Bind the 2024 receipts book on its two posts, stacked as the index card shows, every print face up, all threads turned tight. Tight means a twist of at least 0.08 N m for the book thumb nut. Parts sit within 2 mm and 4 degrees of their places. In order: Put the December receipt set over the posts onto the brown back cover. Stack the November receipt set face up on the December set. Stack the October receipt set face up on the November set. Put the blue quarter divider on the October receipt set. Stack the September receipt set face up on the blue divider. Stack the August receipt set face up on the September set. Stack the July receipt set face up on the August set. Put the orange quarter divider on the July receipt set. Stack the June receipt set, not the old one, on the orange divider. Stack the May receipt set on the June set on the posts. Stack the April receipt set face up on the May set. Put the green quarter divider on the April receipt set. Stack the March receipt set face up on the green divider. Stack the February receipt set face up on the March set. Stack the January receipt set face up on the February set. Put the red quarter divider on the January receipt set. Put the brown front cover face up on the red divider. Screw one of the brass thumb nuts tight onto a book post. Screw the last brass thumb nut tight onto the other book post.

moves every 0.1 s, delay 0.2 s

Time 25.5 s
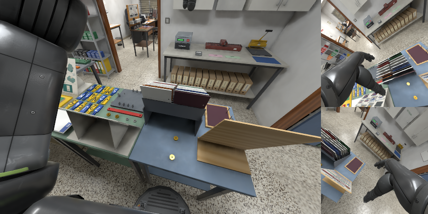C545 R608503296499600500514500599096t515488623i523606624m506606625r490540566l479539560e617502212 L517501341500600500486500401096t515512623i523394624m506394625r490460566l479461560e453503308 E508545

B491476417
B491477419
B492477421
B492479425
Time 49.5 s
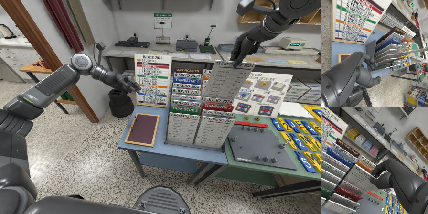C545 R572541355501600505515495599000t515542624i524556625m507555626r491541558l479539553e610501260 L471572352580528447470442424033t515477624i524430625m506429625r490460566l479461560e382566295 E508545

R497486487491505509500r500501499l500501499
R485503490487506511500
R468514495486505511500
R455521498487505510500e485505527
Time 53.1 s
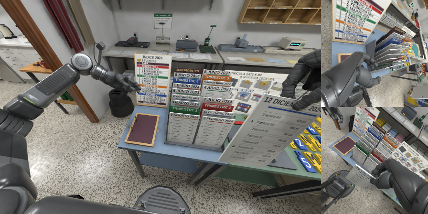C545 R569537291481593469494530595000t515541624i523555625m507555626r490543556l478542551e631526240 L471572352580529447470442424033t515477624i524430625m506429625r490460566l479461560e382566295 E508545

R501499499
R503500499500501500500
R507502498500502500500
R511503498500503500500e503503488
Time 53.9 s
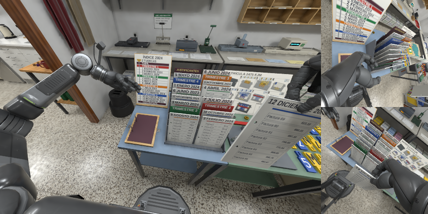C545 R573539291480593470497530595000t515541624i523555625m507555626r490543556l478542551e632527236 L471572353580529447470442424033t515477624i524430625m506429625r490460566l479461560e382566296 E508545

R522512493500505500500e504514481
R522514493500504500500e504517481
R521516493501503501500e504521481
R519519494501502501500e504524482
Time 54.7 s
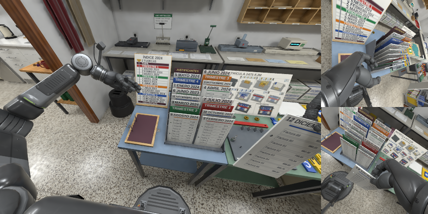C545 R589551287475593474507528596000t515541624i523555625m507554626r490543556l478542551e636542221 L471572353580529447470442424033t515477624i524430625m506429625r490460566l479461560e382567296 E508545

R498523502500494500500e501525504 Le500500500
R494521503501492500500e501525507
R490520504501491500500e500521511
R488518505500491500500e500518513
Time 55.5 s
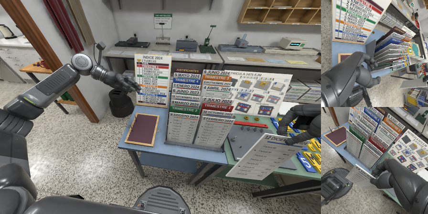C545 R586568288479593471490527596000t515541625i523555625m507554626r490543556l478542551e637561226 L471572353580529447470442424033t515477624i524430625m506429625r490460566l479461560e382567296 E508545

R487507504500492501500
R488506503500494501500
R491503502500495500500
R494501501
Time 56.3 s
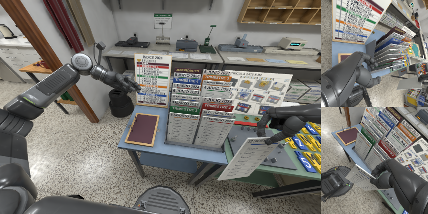C545 R579573291484594468474527593000t515541625i523555625m507554626r490543556l478542551e635568237 L471572353580529447470442424033t515477624i524430625m506429625r490460566l479461560e382567296 E508545

hold
hold
hold
hold
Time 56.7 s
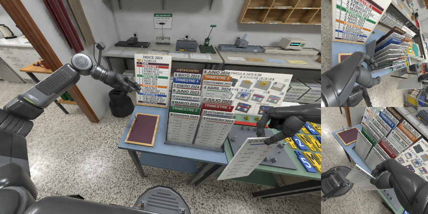C545 R579574291484594468473527593000t515541624i523555625m507554626r490543556l478542551e635568237 L471572353580529447470442424033t515477624i524430625m506429625r490460566l479461560e382567296 E508545

R499499499
hold
hold
R498499501500501501500
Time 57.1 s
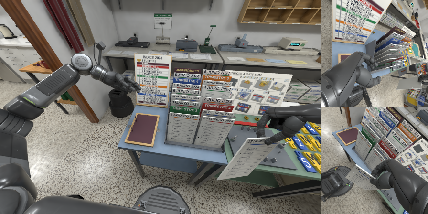C545 R578574291484594468473527593000t515541624i523555625m507554626r490543556l478542551e635568237 L471572353580529447470442424033t515477624i524430625m506429625r490460566l479461560e382567296 E508545

R490497508499503501500e498500516
R480494516497505501500e494498536
R470491524495507501500e490494551
R463490530494509502500e487487554
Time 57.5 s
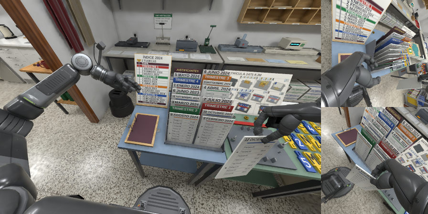C545 R576573293482593468475527593000t515541624i523555625m507554626r490543556l478542551e635568239 L471572353580529447470442424033t515477624i524430625m506429625r490460566l479461560e382567296 E508545

R460489532493511502500e484480553
R460488532493511502500e482477549
R460488531493511503500e480477544
R460489531494511503500e477478541
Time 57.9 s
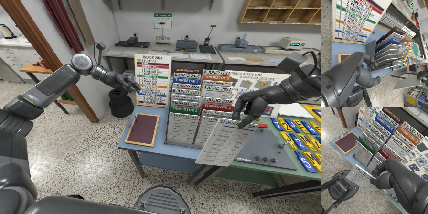C545 R561569305476589462487536592000t515541624i523555625m507554626r490543556l478542551e630563260 L471573352580529447470442424033t515477624i524430625m506429625r490460566l479461560e382567295 E508545

R460489531494511503500i499490496e472480541
R460490531494511502500e472479537
R461491530494511502500e471481534
R461492530494511502500e468485531
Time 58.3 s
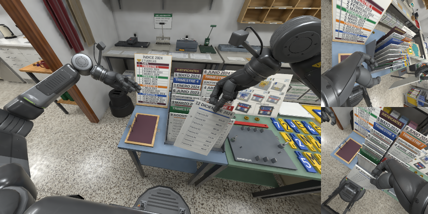C545 R546565316468585458498544590000t515541624i523555625m507554625r490543556l478542551e620554278 L471573352580529447470442424033t515477624i524430625m506429625r490460566l479461560e382567295 E508545

R462494529494510503500i498491496
R463496529494510503500
R463496529494510503500
R463497529494511502500
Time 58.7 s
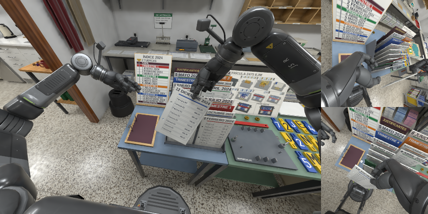C545 R528562330458579455510553584000t515541624i524555625m507554625r490543556l478542551e607547291 L471572352580528447470442424033t515477624i524430625m506429625r490460566l479461560e382566295 E508545

R464498528495510502500
R466497526495510502500
R472498521496508502500
R480498515497506502500
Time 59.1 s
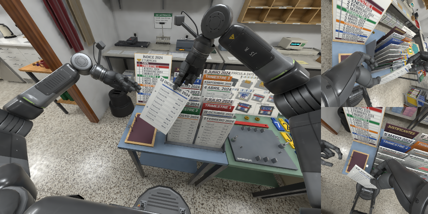C545 R513561342450574455520561577000t515541624i524555625m507554626r490543556l478542551e592544301 L471572352580528447470442424033t515477624i524430625m506429625r490460566l479461560e383566295 E508545

R490498508
R498498502500502501500
hold
hold
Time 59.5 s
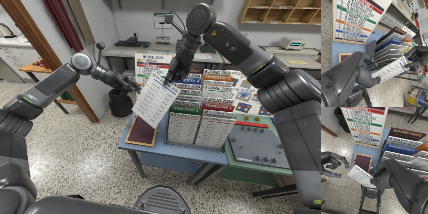C545 R505561348446571455524564573000t515541624i524555625m507554626r490543556l478542551e582543305 L471572352580528447470442424033t515477624i524430625m506429625r490460566l479461560e383566295 E508545

hold
hold
hold
hold
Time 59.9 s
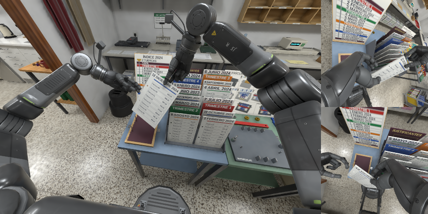C545 R505561348445571456525564573000t515541624i524555625m507554625r490543556l478542551e582543305 L471572352580529447470442424033t515477624i524430625m506429625r490460566l479461560e383566295 E508545

R502498498
hold
hold
hold
L508502498501502499500t500497500i500502500m500502500
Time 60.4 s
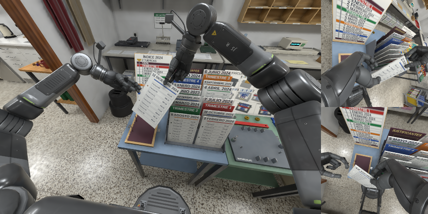C545 R505561348445571456525564573000t515541624i524555625m507554625r490543556l478542551e582543305 L471572352580528447470442424033t515477624i524430625m506429625r490460566l479461560e383566295 E508545

L515505497501503498500t500495500i500504500m500504500
Rt502521492i498492497 L518506496501504498500t500495500i500504500
L516505495500503498500t500496500i500504500m500504500
L513503494500502499500t500496500i500504500m500504500
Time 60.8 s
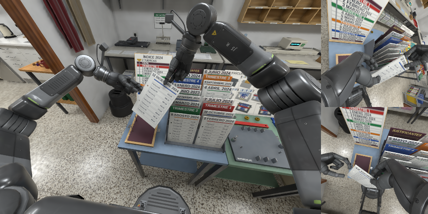C545 R505560348445571456525564573000t515541624i524555625m507554625r490543556l478542551e582543305 L474574352579527445467444424026t515474624i524432625m506432625r490460566l479461560e384568296 E508545

L511502493t500496500i500504500m500504500
L507501494t500496500i500504500m500504500
Lt500496500i500505500m500504500
Lt500496500i500505500m500504500
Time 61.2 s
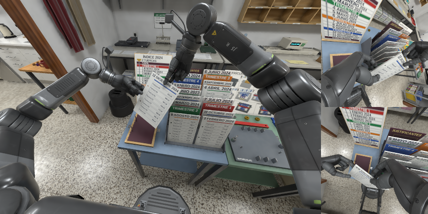C545 R505560348445571456525564573000t516541625i524555625m507554625r490543556l478542551e582543305 L479575350578526443464444425017t515469624i524437625m506437625r490460566l479461560e386569298 E508545

L501499499t500496500i500505500m500504500
Lt500496500i500505500m500504500
Lt500496500i500505500m500504500
Lt500496500i500502500m500504500
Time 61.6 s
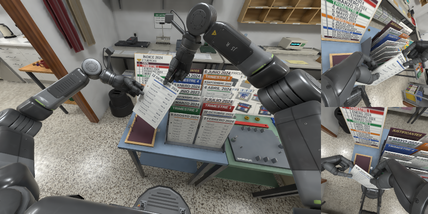C545 R505560348445571456525564573000t516541625i524555625m507554625r490543556l478542551e582543305 L479576349578526443464444425007t515464624i524443626m506442625r490460566l479461560e386570297 E508545

Lt500495500i500499500m500504500
Lt499500500m500505500
L501498498t500494498i499505499m500502499r500500499
Lt501487495i498509497m500505496r500500497l500500497
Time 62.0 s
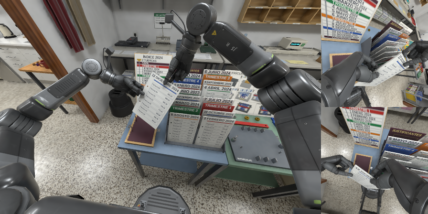C545 R505560348445571456525564573000t515541625i524555625m507554625r490543556l478542551e582543305 L479576349578526443464444425002t515461625i524444626m506445626r490460566l479461560e386570298 E508545

Lt502481492i498510496m499507495
Lt502483493r500500497l501500497
Li498510497r500500497l501499498
Ll501499498
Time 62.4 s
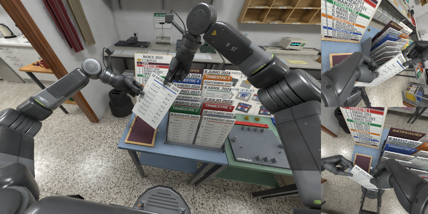C545 R505560348445571456525564573000t516541625i524555625m507554625r490543556l478542551e582543305 L479575349578526443464444425000t515460624i524446625m506446625r490460564l479461557e386569297 E508545

R501500498t501511496i499495498m499495497 L501499498r500500497l500500498
R500500498t501500500i500500501m500499500 L501500497t502483494i498510496l500500498
R500500498t500499500i500501500m500501500 L500501497r500499497l500500498
R500500498t500499500i500502500m500502500 L499502496
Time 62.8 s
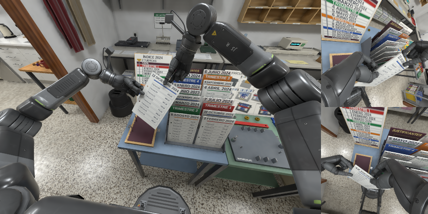C545 R505561348445571456525564573000t515540625i524555625m507554625r490543556l478542551e582543305 L479576349578526443465444425000t515460624i524446626m505446625r490460560l479460554e386569297 E508545

R502498499t500499499i500503499 L497503495r500499498l500499498
R505495501t500498500i500504500m500502500 L495506494
R509490504501500499500t500493499i500506500m500506499r500498503l501498502 L492510493499500500500t502482493i498508497r500499498
R513487507502499498500t500494500i500504501m500505500r500497504l500499503 L489516492497498500500e490500487
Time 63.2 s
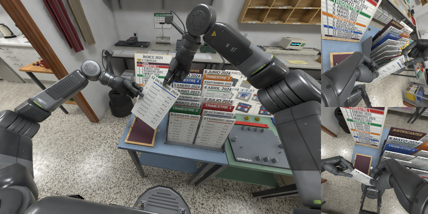C545 R505561348445571456525564573005t515538625i524558625m507557626r490543556l478542551e582543305 L478577348578527443464444425000t515461625i524447626m505446624r490459558l478459552e385570296 E508545

R516489508506498496500i500501501r500498506l501498505 L487520493493496500500
R515497505511497493500t500499500i500499500l500499503 L487522497488494501500
R515504503514496490500 L489523502485492501500
R514506502516496489500r500500502l500500502 L489523504483491501500
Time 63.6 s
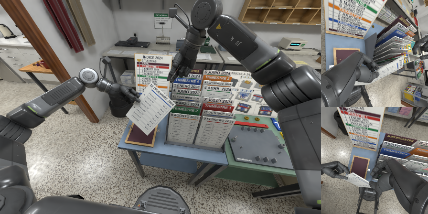C545 R510558352449576459526559576015t515532625i524562626m507562626r490540561l478540555e582540304 L473585346580523444467439428000t515461625i524447626m505446624r490458556l478459551e381571292 E508545

R514507502516496489500r500500502 L489523503483491501500i498509496m500506498r499499499l500499499
R514508501516496489500r500500502 L489524503482491501500
R514507501515496489500r500500502l500500502 L490522503483491501500
R514507501515496489500r500500502 L489523503483491501500
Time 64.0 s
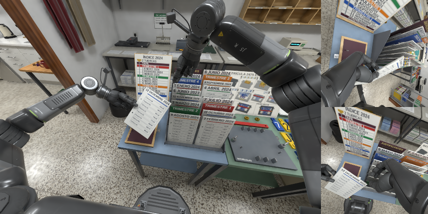C545 R516561354463590475529537589014t515532624i524561625m507562626r490540564l478540557e587539302 L469594348586512451476423441000t515461625i524447626m505446624r490458556l478458551e380572289 E508545

R514508501515496489500 L489523502483492501500
R514508501516496490500l501499501 L489523502483492501500
R514508501516496489500 L490522502483491501500
R514508501516496489500 L490522502482491501500
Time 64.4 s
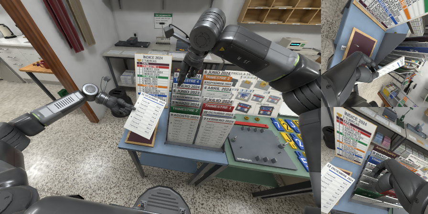C545 R522565356479597493527513595014t515532624i524561625m507562626r490540566l478540559e592538299 L464604350592502460484410459000t515461625i524447625m506446625r489457556l478458551e380574288 E508545

R514508501515496489500 L490522502483491501500
R514509501515496490500 L490522503483491501500
R514513501515496490500 L490523502483491501500
R513519501514496490500 L490525502484492501500e504504504
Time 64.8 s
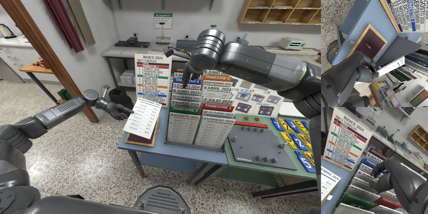C545 R527568357492599512522490597014t515532624i524561625m507562626r490540566l479539560e598539297 L460612352596495471488403478000t515461625i524447625m506446625r489457556l478458551e380577288 E508545

R510523500510497492500 L492525501487494501500
R506525499506499496500 L496525501492496501500
R502520499 L499520500
R501510498 L500510499t504482493
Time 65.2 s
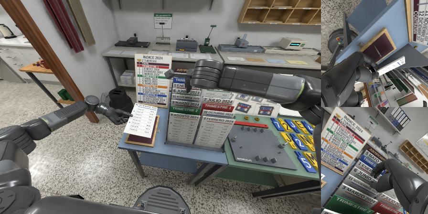C545 R533577359505595531514469594014t515532624i524561625m507562626r490540566l479539560e602542294 L456623354598491484491400500000t515461625i524447625m506446625r489457556l478458551e381579289 E508545

hold
R501499498
hold
hold
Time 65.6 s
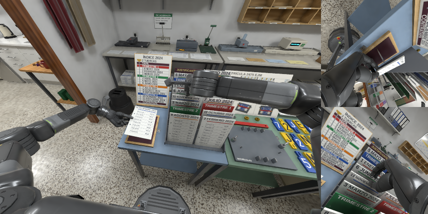C545 R533581359505595532514467593014t515532624i524561625m507562626r490540566l479539560e603545294 L455628354599492485492400501000t515461625i524447625m506446625r489457556l478458551e383581289 E508545

hold
L501498500
L501498500
hold
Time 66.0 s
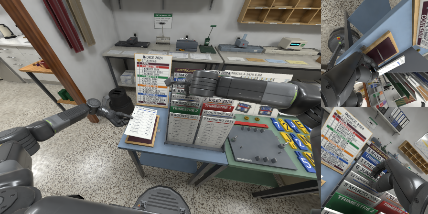C545 R533581359505595532515468593014t515532624i524561625m507562626r490540566l479539560e603545294 L455628354599492485492400501000t515461625i524447625m506446625r489457556l478458551e383581289 E508545

hold
R498504499502500500500 L501501501499500498500
R496509500504499500500 L500503502497501496500
R496512500504499500500 L500504502496501496500
R498511500503500500500 L500504502496501496500
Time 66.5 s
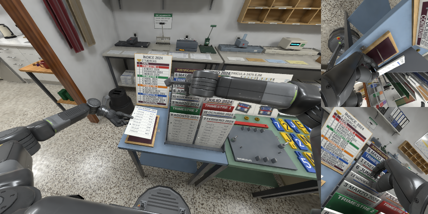C545 R533581359505595532515467593014t515532624i524561625m507562626r490540566l479539560e602546295 L455628354599492485492400501000t515461625i524447625m506446625r489457556l478458551e383582289 E508545

R499509498 L501505501
R500507497 L501506500499500498500
R501507497m499500500 L501506499
R501506498 L500506499
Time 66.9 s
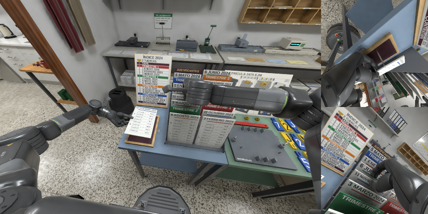C545 R531586359505593537514463592014t515532624i524561625m507562626r490540566l479539560e602549295 L455630355598485484486401507000t515461625i524447625m506446625r489457556l478458551e387585292 E508545

R501504498
L501501500
hold
hold
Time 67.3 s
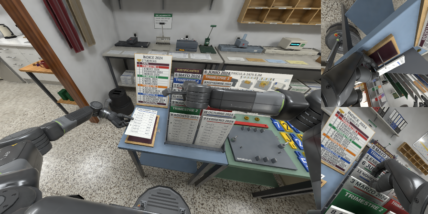C545 R531589359505593537514463592014t515532624i524561625m506561625r490540566l479539560e602550296 L455633356597484484485401507000t515461625i524447625m506446625r489457556l478458551e388586292 E508545

hold
R503499498492500501500t500505500i500496500m500495500 L500502499500500505500
R505499497485500502500 L500507499501500509500
R506497496481500503500t500505500i500495500m500494500 L501511499502500513500
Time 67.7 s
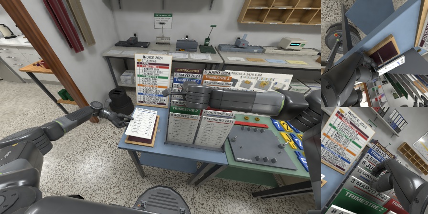C545 R531589359505593537514463592014t515532624i524561625m506562626r490540566l479539560e602550296 L455633356597484484485401507000t515461625i524447625m506446625r489457556l478458551e388586292 E508545

R505497496481500503500t499505500i500495500m500494500 L501512499503500515500
R503498497481500503500t499505500i500495500m500494500 L501507499503500516500
R502498499482500502500t499500500i500495500m500499499 L501503499503500518500
R501498501483500502500t501508497i499497498m500496497r500500499l500500499 L501501499503500518500t503481492
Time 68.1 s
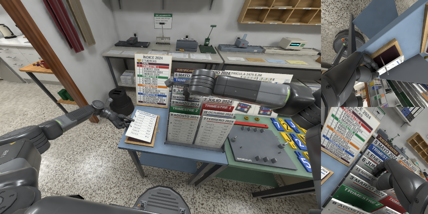C545 R532589357502599514515486598003t515538625i524556626m506555626r490540566l479539560e602548295 L455638356599500484501400505000t515461625i524447625m506446625r489457556l478458551e387584293 E508545

R501498501484500502500t502516493i498494496m500493495r500500497l500500497 L502500499503500519500
R501497500490500502500t503523490i498492496m499490495l501500497 L502500499502500519500
Rr500500497 L502499499502500519500e501485508
Rt502520492r500500497l501501497 L502500499503500518500
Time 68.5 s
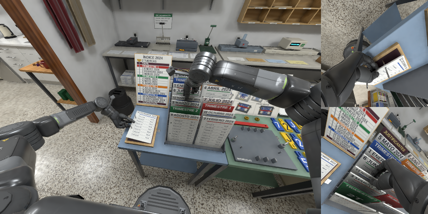C545 R532589357499599489515511598000t515539624i524554625m506553625r490540565l479539559e598546297 L455640356595526485526403501000t515460624i524447625m506446625r489457556l478458551e385579294 E508545

Ri497490496r500500497 L502500499503500516500
Rr500500497l500500498 L502500499502500513500i497510496m500508496
Rr500500497l500500498 L502499499501500510500
L501500499501500506500t503484494i497511496
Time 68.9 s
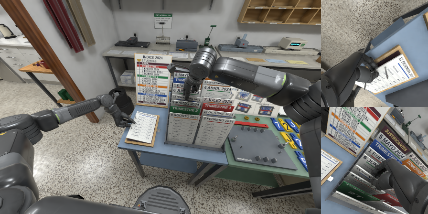C545 R532588356498599486515514598000t515540624i524554625m505553625r490540561l479540555e598545298 L455641356586549486549413497000t515459624i524446626m506445626r489457556l478458551e386573297 E508545

L501499499
Rr500501498l500501498
hold
hold
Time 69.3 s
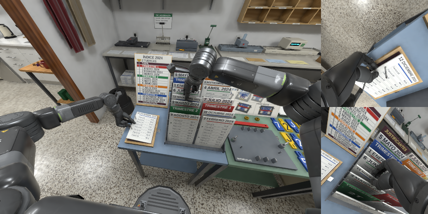C545 R532588356498599486515514598000t515540624i523554625m505553625r490540558l479540552e598545298 L455642356581557487557418496000t515459624i524445626m506444626r489457556l478458551e387572298 E508545

R501486498501500500500m500492496r499501499l500501499 Lt502492498i499506498m500505498
R501471498502500500500 L500498499t500499500i500501500m500501500
R501456499504500500500 Lt500501500i500499500m500499500
R501450499504500499500r500502499 L499498499t500501500i499499500m500498500
R501448497505500499500 L498497500t500502499i499498499m500498499
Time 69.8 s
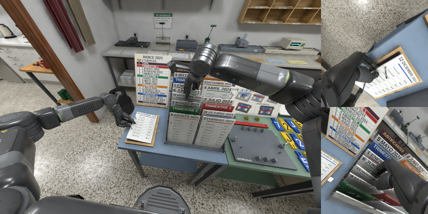C545 R532583356498599487515513598000t515540624i523554625m505553625r490541556l478541551e598543297 L455642355581557487557418496001t515460624i524445626m507444626r489457556l478458551e387572298 E508545

R500447495506500499500 L496497500t500503499i500498499m500498499
R500449493507500499500 L495496500t500509500i500490499m500493499r500501504l500502503
R500450492508500499500 L493496500t500514501i500487500m500489500l500501503
R500451492508500499500 L491495500t500512501i500489500m500489500r500502507l501502506
